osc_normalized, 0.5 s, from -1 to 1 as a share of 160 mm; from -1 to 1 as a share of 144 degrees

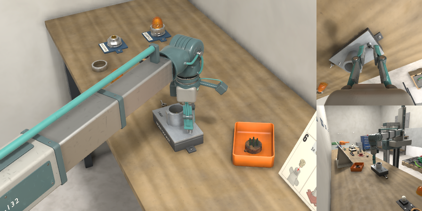R 471 -690 80, 0 0 -100, -83 56 0, 20. Base. Camera -614 -218 971, 77 -27 -57, -38 -92 -7

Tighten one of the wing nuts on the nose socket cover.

[0.000, -0.001, -0.070, 0.000, 0.000, 0.271, 0.58, 0.000, 0.000, 0.000]
